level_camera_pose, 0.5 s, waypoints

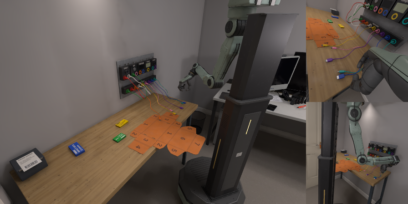R 309 582 1390, 2 97 -25, -100 1 -4, 13, tips 23 34 129, 23 79 131, 8 52 90, -13 49 80. Base. Camera 689, 0 45 89, 100 0 0
R577646597502597475400501496013t500500500i500500500m500500500r500500500 B500500500

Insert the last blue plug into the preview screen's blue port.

R570661591510597479409500459012r500500499
